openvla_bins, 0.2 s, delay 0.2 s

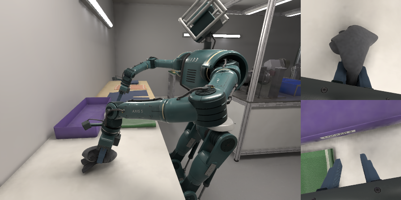R -228 3 1037, -42 88 22, -12 -30 95, 40. L -192 224 568, -35 90 25, -9 -30 95, 15. Base. Camera 1276, 1 -95 -30

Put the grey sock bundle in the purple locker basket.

128 128 128 128 128 128 92 129 99 119 128 128 128 19 128 128 128
